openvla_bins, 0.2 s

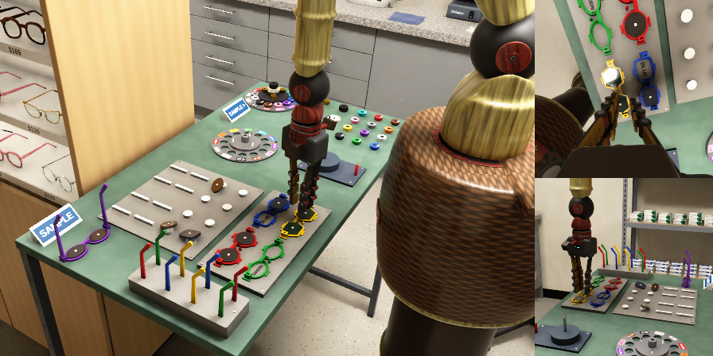R 74 48 1201, -3 83 55, -74 -39 55, 22. Base. Camera 754, 3 -83 -55

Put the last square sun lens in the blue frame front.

110 129 123 127 148 142 82 128 128 128
